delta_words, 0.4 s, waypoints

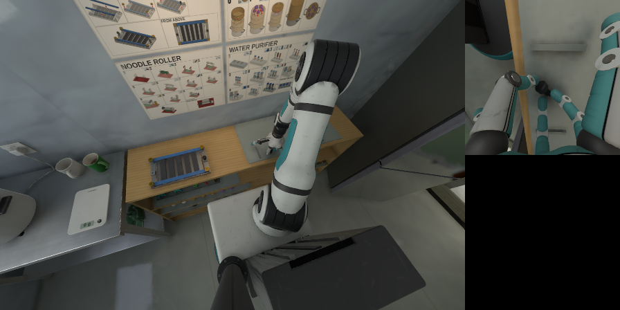R 233 798 504, -3 100 -4, 60 5 80, 31, tips 0 -24 147, 112 -37 129, 14 19 147, -14 19 146, -112 -36 130. Base. Camera 1631, 0 86 51, 100 0 0

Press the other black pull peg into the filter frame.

R right 0 close 5t500505500i500500501m498497500r501498501l498500499 B500500500
